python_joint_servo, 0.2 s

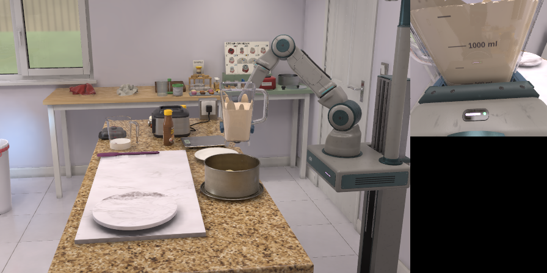R joints 41 41 24 115 71 80 28, 523 54 198, 18 98 -3, 98 -18 1, 105. Torso joints 598. Base. Camera 877 1782 669, -13 -95 -27, -99 13 -1
arm.servo_j([0.710, 0.715, 0.417, 2.016, 1.247, 1.404, 0.497])
arm.gripper.move(0.105)
torso.move(0.598)
base.move(0.000, 0.000, 0.000)

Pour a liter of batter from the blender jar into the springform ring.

arm.servo_j([0.702, 0.668, 0.433, 2.124, 1.204, 1.422, 0.453])
arm.gripper.move(0.095)
